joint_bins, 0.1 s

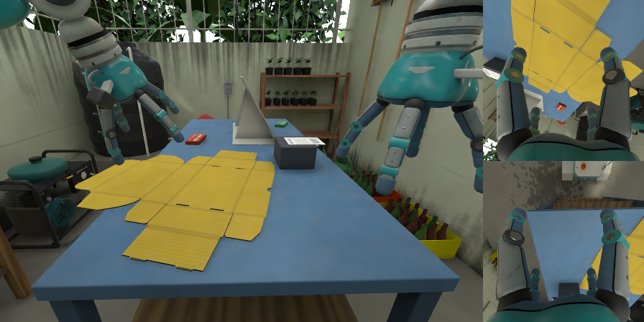R joints 77 57 -67 112 90 -91 26, 420 -201 171, 0 -1 -100, 70 71 0, 126, tips 0 -73 123, 73 0 123, 0 73 123, -73 0 123. L joints 61 44 -43 98 63 -85 26, 554 170 180, 37 -22 -90, -78 45 -43, 126, tips 0 73 123, 73 0 123, 0 -73 123, -73 0 123. Torso joints 467. Base. Head 0 22. Camera 169 0 277, 93 0 -38, 0 -100 0

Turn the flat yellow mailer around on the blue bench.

128 125 129 124 124 132 129 255 128 128 128 128 128 128 128 128 128 128 128 128 128 128 128 128 128 128 128 255 128 128 128 128 128 128 128 128 128 128 128 128 128 128 128 128 128 128
